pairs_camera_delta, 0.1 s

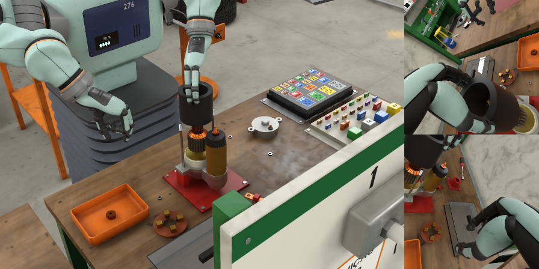R -167 4 911, 4 80 60, 98 9 -18, 14, tips 12 21 105, 13 58 105, 5 37 62. L -16 -101 1028, 5 80 59, 12 -59 80, 69, tips 13 -1 105, 18 -82 105, 3 -83 105. Base. Camera 795, -3 -80 -60

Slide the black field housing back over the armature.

R: position x=+0 y=+0 z=+0 rotation rx=-0.1 ry=+0.0 rz=+0.0 grip=+1 thumb thumb_x=+0 thumb_y=+0 thumb_z=+0 index index_x=+0 index_y=+0 index_z=+0 middle middle_x=+0 middle_y=+0 middle_z=-1 | L: position x=+0 y=+17 z=+13 grip=-15 thumb thumb_x=+2 thumb_y=-38 thumb_z=-6 index index_x=-1 index_y=+25 index_z=+0 middle middle_x=+1 middle_y=+13 middle_z=+0 | base forward=+0 left=+0 turn_left=+0.0
